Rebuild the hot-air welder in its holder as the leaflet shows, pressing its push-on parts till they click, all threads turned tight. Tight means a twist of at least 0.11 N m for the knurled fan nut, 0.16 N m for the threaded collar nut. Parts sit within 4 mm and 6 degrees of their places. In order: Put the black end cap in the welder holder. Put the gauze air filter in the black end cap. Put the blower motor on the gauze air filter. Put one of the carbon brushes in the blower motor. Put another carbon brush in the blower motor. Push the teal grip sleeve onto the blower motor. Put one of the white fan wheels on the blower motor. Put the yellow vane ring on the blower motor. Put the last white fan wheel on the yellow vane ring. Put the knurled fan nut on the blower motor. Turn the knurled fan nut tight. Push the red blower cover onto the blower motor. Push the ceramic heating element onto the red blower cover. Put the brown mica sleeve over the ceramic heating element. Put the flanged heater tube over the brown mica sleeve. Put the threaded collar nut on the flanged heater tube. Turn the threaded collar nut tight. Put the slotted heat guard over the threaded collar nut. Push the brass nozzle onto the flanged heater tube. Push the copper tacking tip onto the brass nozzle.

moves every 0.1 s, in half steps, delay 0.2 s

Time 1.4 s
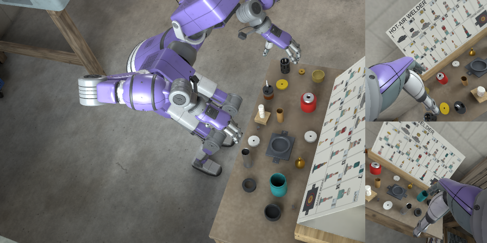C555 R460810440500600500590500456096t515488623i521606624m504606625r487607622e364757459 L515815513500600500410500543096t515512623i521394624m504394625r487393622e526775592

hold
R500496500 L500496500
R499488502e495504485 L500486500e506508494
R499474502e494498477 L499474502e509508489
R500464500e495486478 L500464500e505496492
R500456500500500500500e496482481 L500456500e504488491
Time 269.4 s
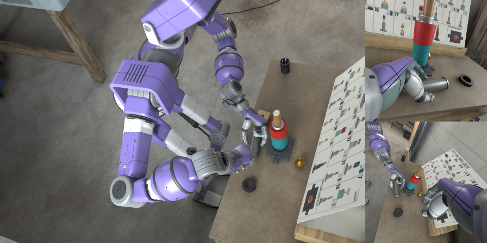C555 R473806401500600500578500563013t515533624i524561626m506561625r490540566e390788381 L482870457483571431403500524024t515481624i515429625m506457572r490460564e463832571

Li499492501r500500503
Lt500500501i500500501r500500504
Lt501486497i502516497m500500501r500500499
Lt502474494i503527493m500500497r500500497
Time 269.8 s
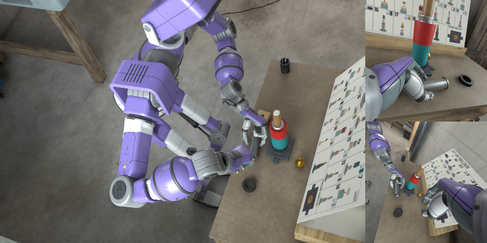C555 R473806401500600500578500563013t515533624i524561626m506561625r490540566e390788381 L482870457483571431403500524024t515481624i515427625m507457572r490460565e463832571

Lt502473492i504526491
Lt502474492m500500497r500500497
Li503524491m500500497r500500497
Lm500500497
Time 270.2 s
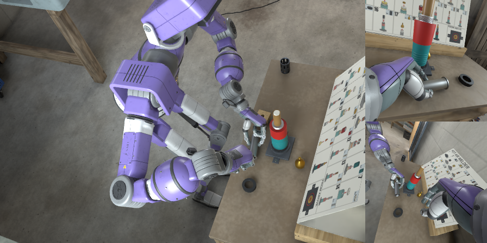C555 R473806401500600500578500563013t515533624i524561626m506561625r490540566e390788381 L482871457483571431403500524013t516474624i518436625m507457569r490459562e463832571

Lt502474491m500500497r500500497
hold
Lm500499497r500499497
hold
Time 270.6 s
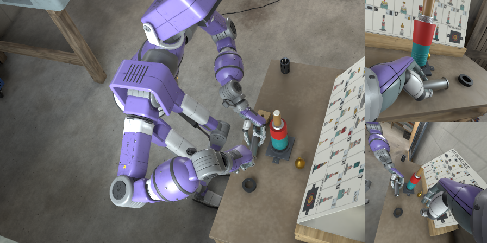C555 R473806401500600500578500563013t515533624i524561626m506561625r490540566e390788381 L482871457483570431403500524013t516474624i515435625m507457565r490459558e463832571

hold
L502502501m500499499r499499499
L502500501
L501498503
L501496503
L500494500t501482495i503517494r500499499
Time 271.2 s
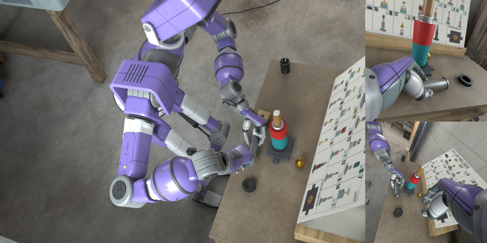C555 R473806401500600500578500563013t515533624i524561626m506561625r490540566e390788381 L482870457483571431403500524014t516474624i515435625m507455563r489458556e463832571

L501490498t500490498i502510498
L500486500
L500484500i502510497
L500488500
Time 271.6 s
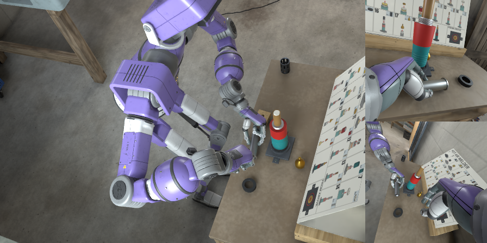C555 R473806401500600500578500563013t515533624i524561626m506561625r490540566e390788381 L482869457483571431403500524015t515474624i515435625m507455563r489457555e463832572

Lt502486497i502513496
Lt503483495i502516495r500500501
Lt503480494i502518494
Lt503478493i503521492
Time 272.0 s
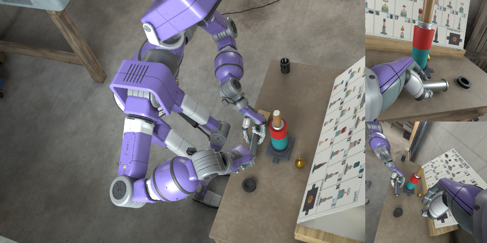C555 R473806401500600500578500563013t515533624i524561626m506561625r490540566e390788381 L482867457483571431403500524015t514474624i516435625m507455563r489457555e463832572

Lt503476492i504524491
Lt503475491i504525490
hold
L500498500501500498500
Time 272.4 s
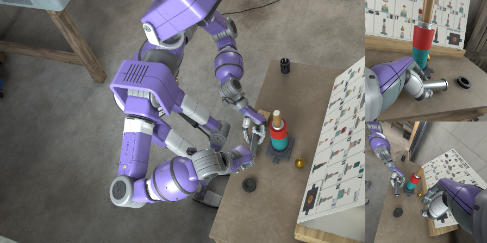C555 R473806401500600500578500563013t515533624i524561626m506561625r490540566e390788381 L482867457483571431403500524014t515474624i515435625m507455563r489457556e463832572

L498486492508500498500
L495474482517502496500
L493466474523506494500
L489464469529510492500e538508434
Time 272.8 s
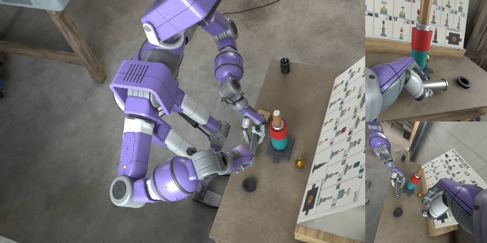C555 R473806401500600500578500563013t515533624i524561626m506561625r490540566e390788381 L482865456484575436403500524014t515473624i515435625m507455563r489457556e465833568

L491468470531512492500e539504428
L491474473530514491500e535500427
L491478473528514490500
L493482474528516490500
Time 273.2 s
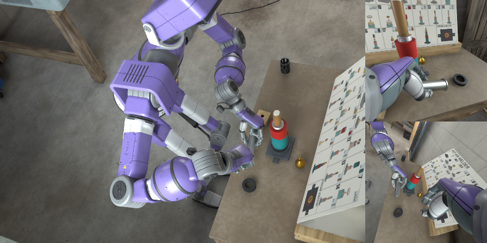C555 R473806401500600500578500563013t515533624i524561626m506561625r490540566e390788381 L480858450485588455405500532014t515473624i515435625m507455563r489457556e472834554

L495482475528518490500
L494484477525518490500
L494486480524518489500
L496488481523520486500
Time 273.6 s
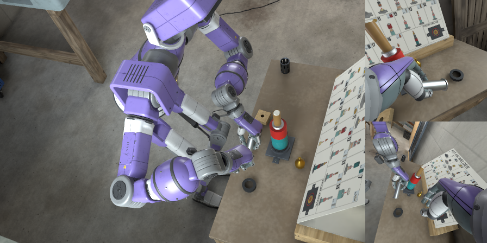C555 R473806401500600500578500563013t515533624i524561626m506561625r490540566e390788381 L478855446488596476410500544014t515473624i515435625m507455563r489457556e477832539

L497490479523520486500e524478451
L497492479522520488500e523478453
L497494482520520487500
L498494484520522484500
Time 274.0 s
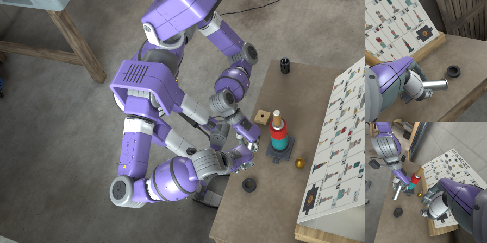C555 R473806401500600500578500563013t515533624i524561626m506561625r490540566e390788381 L478853442496600494418500557014t515473624i515435625m507455563r489457556e482828528

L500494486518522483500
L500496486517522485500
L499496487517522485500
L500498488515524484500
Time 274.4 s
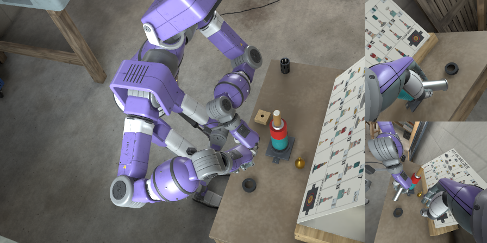C555 R473806401500600500578500563013t515533624i524561626m506561625r490540566e390788381 L478852439508599508428500570014t515473624i515435625m507455563r489457556e485824521

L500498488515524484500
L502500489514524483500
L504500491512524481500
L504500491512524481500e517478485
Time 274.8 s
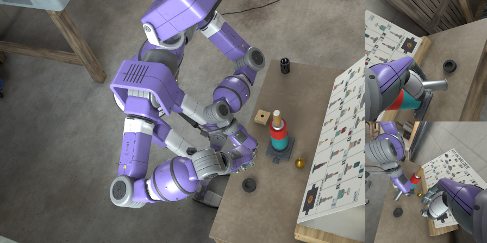C555 R473806401500600500578500563013t515533624i524561626m506561625r490540566e390788381 L479852437523596516442500581014t515473624i515435625m507455563r489457556e487820516

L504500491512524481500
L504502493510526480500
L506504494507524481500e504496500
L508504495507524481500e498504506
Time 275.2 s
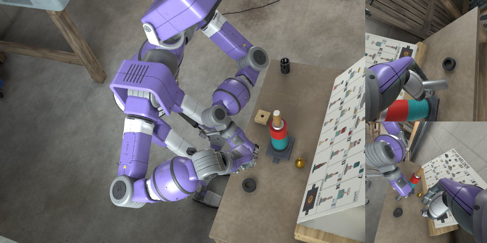C555 R473806401500600500578500563013t515533624i524561626m506561625r490540566e390788381 L480852435540590519458500591014t515473624i515435625m507455563r489457556e490816513

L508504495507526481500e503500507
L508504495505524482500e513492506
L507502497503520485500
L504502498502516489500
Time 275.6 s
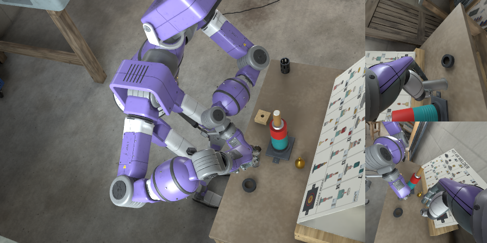C555 R473806401500600500578500563013t515533624i524561626m506561625r490540566e390788381 L483853434555582514475500597014t515473624i515435625m507455563r489457556e491815514

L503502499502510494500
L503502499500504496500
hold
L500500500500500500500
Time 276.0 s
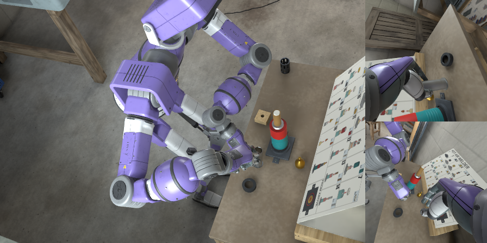C555 R473806401500600500578500563013t515533624i524561626m506561625r490540566e390788381 L484853434561578510484500599014t515473624i515435625m507455563r489457556e493814515

hold
Lt501476492
hold
hold
L499508497502500497500
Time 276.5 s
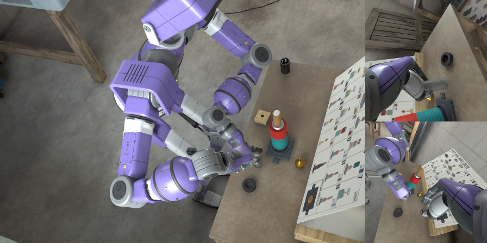C555 R473806401500600500578500563013t515533624i524561626m506561625r490540566e390788381 L484853434561578510484500599014t515473624i515435625m507455563r489457556e493814515

L500518496503500495500
L499522494504500493500
L499524494504500493500e482514495
L499520494503500495500e479518499
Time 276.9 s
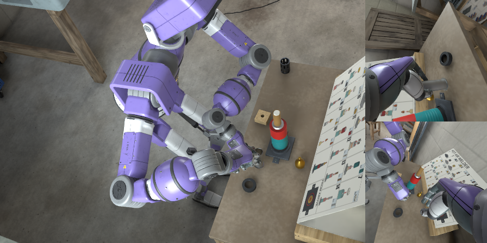C555 R473806401500600500578500563013t515533624i524561626m506561625r490540566e390788381 L484856433563576512483499599014t515473624i515435625m507455563r489457556e492815513

L499514497502500497500e482516503
L499510497e485514505
L498508499e487514506
L500504500e488514507
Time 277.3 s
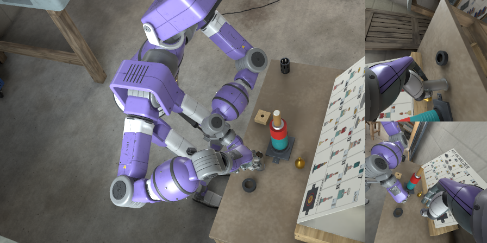C555 R473806401500600500578500563013t515533624i524561626m506561625r490540566e390788381 L484860432566574514483497599014t515473624i515435625m507455563r489457556e488819514

L502504501e490512508
Le494508506
hold
hold
